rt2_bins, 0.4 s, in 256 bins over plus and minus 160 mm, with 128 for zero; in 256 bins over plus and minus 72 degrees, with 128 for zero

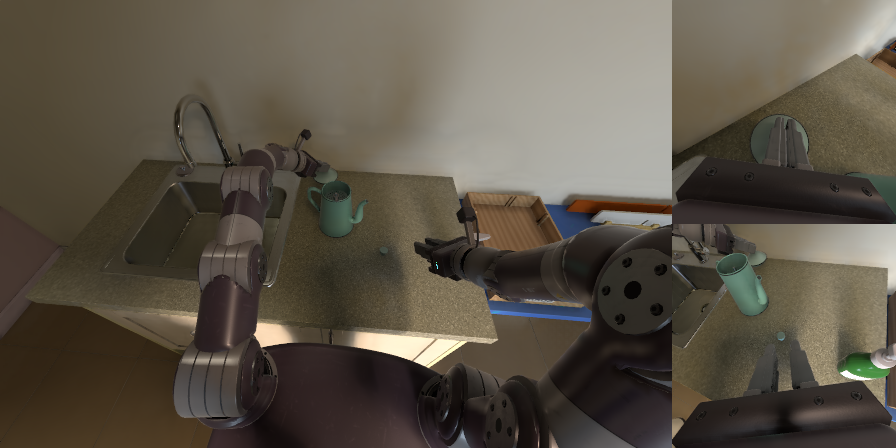R 386 -152 189, 64 37 -67, 50 -87 0, 21. L 748 149 99, 59 -55 -59, -69 -73 -1, 3. Base. Camera 18 10 708, 61 8 -78, 13 -99 0

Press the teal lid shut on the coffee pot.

0 128 128 128 128 128 128 199 112 155 192 128 128 134 255 128 128 128
